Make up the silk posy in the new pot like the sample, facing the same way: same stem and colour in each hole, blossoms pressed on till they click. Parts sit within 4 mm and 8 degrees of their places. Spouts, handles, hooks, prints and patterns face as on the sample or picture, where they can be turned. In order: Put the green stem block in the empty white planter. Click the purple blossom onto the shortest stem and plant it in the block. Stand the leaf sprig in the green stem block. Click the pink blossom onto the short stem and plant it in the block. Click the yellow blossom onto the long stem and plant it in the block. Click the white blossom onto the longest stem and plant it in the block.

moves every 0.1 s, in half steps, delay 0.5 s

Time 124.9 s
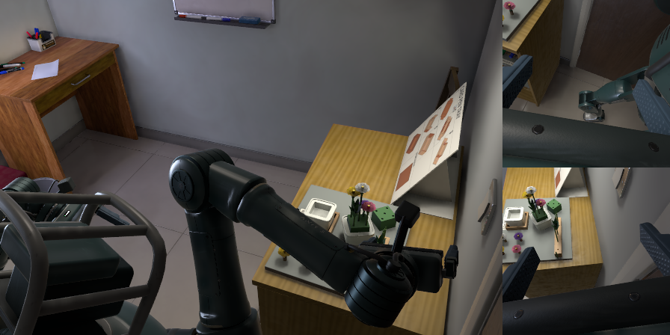C538 R553639368548550573588475459110e472607378 L414674406582553479475499403110e326705405

hold
R500494500 L500494500
R500482500e500482500 L500482500e500482500
R500464500e500464500 L500466500e500466500
R500452500e500456500 L500452500e501454501
R500450500e499458499 L500450500e501452504
R500454500e499460499 L500454500e500456503
R500460500e500460500 L500460500e500460500
R500468500e501460501 L500466500e499466496
R500478500e503464503 L500478500e497474491
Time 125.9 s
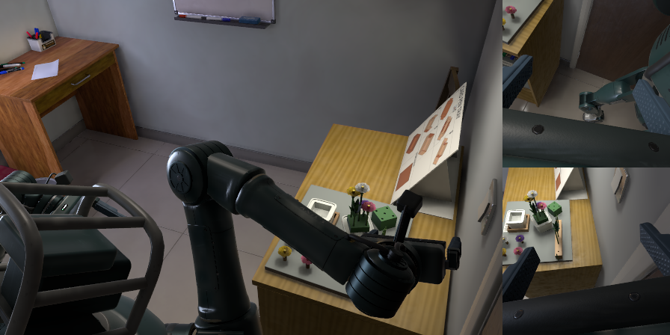C538 R553633368548550573588475459110e471604378 L414668406582553479475499403110e326700405

L500492500
hold
hold
hold
hold
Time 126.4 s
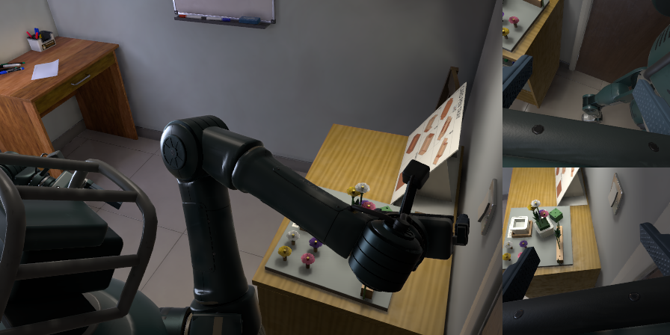C538 R553622368548549573588475459110e471592378 L414656406582553479475499403110e326689405

hold
B501501498
B503503496
B505505494
B506507492
B507509489
B509510487
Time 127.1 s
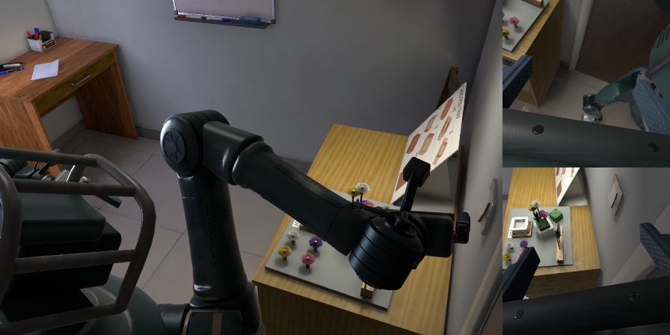C538 R553621368548550573588475459110e472590378 L414656406582553479475499403110e326687405

B511512485
B512514483
B514515481
B516517479
B517518477
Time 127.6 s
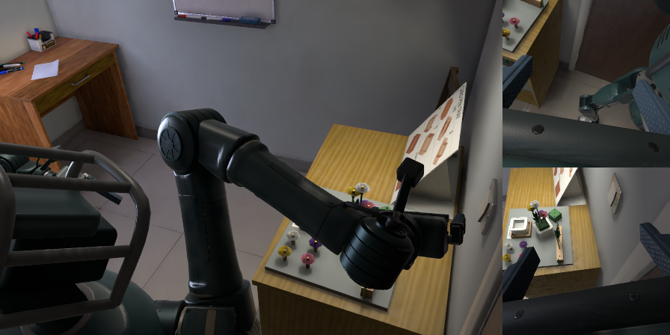C538 R551621367549550571587475457110e470590380 L413656409581553477473499404110e325687410

B518520475
B520522473
B521523471
B522524469
B523525468
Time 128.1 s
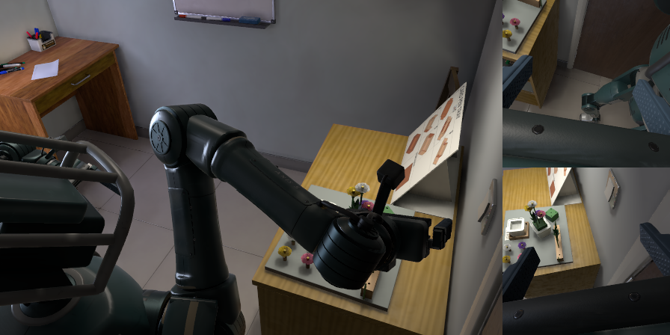C538 R546621366554549568584475451110e466590384 L411656417580553471466499406110e323687424

B525527466
B526528465
B528529463
B529530461
B529531460
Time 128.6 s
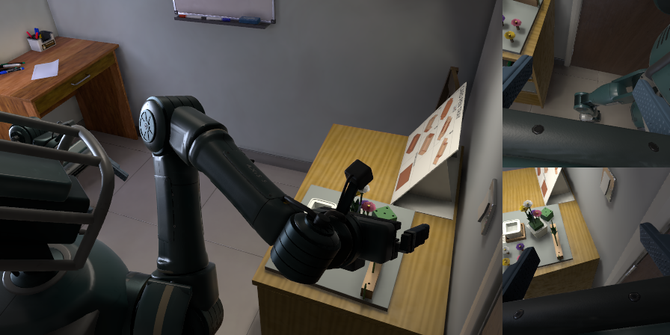C538 R539621365560549562579475443110e461590392 L410656429576553464458499409110e323687447

B530532459
B531533458
B533534456
B533535455
B534536455
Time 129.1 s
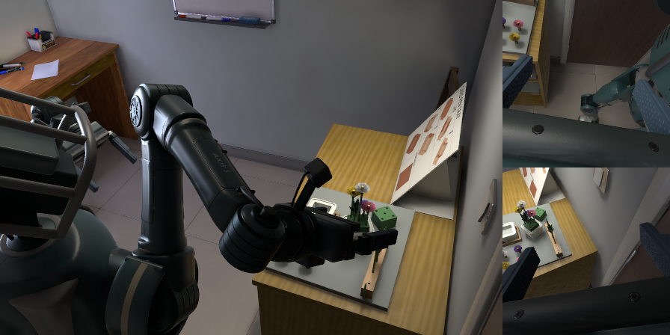C538 R528621364569549553569475432110e455590402 L410656448570553452444499417110e326687476

B534536454
B535536453
B536537451
B536538452
B537539451
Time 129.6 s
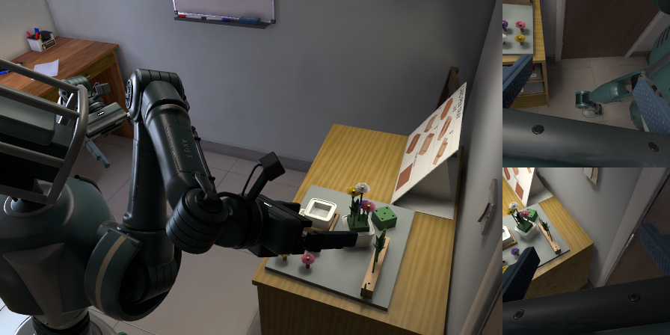C538 R516621366577549540557475422110e450590415 L413656468561553441431499427110e335687509

B536538451
B537538450
B537538451
B538539450
B537539450
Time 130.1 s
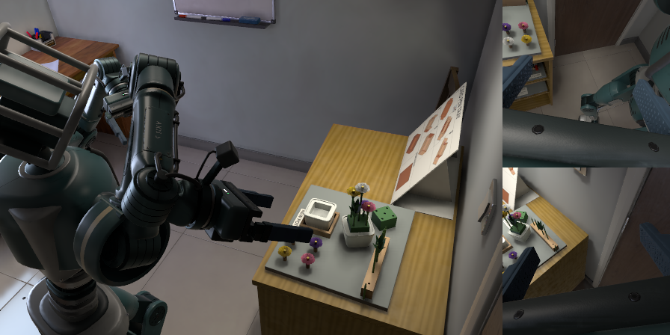C538 R503621370583549526542475412110e447590430 L420656489549553431419499441110e352687544

B536538451
B537538450
B537538451
B536538452
B535537452
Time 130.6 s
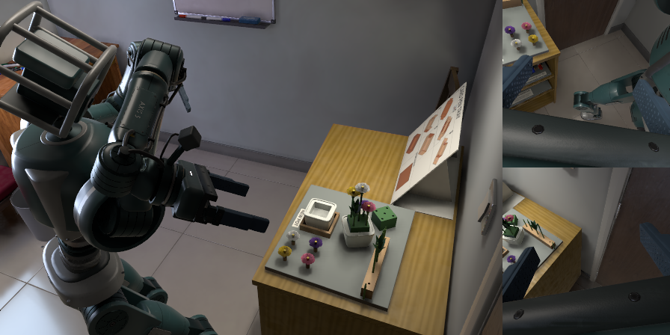C538 R491621377586549509524475406110e447590447 L432656509535553423409499458110e375687576

B535537452
B535536453
B535536454
B533535455
B532534457
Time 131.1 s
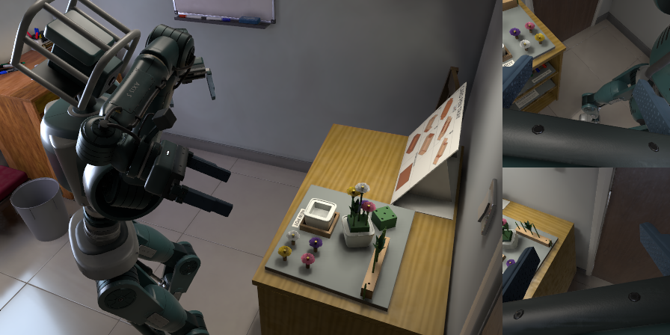C538 R480621386587549493506475403110e451590463 L447656527520553418403499475110e404687603

B531533458
B530532459
B529531460
B529531460
B528529463
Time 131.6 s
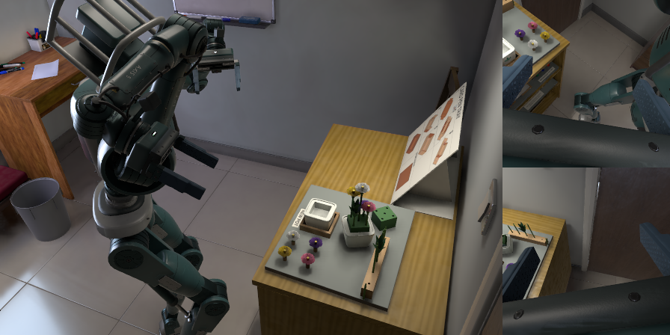C538 R471621396584549477489475404110e456590477 L465656540505553415400499493110e436687623

B527528464
B525527466
B524526467
B522524469
B521523471
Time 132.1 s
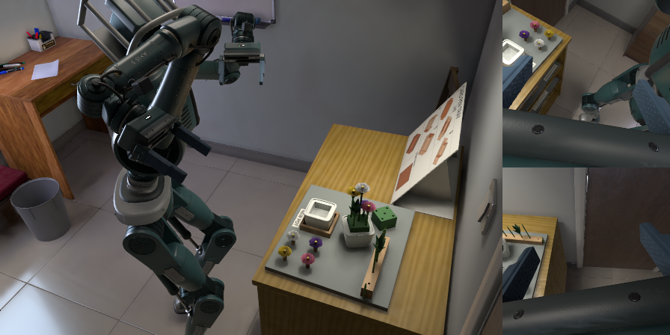C538 R465621406579549464473475407110e463590488 L481656550492553416400499509110e466687636

B520522473
B519520475
B517518477
B515517479
B514516480
